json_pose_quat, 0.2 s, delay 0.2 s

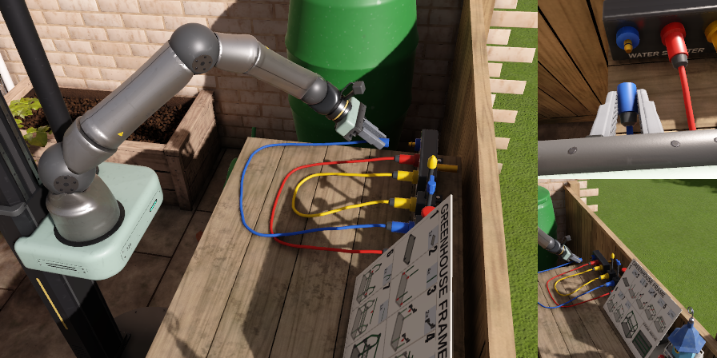R 672 386 914, 78 0 -63, 1 -100 1, 22. Base. Camera 735 -715 1754, -24 71 -66, 96 26 -8
{"arm": {"position": [0.672, 0.386, 0.914], "rotation": [0.001, 0.902, 0.006, 0.431], "gripper": 0.022}, "base": [0.000, 0.000, 0.000]}

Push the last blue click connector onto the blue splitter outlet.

{"arm": {"position": [0.709, 0.380, 0.921], "rotation": [-0.002, 0.901, 0.006, 0.434], "gripper": 0.000}}
